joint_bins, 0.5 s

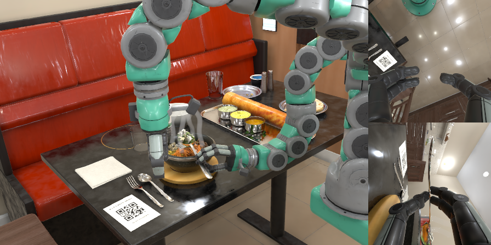R joints -47 22 8 30 -42 -33 -22, 458 416 101, 28 95 15, -24 -8 97, 0, tips 0 -7 145, 12 6 145, -12 6 146. L joints 37 0 29 17 -60 34 -83, 135 706 331, 0 0 -100, -90 44 0, 36, tips 0 27 129, 12 -26 131, -12 -26 130. Camera -463 977 711, 80 -44 -41, -51 -86 -7

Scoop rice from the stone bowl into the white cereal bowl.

128 128 128 128 128 128 128 0 128 128 128 128 128 128 128 128 128 128 128 128 128 128 128 128 72 128 128 128 128 128 128 128 128 128
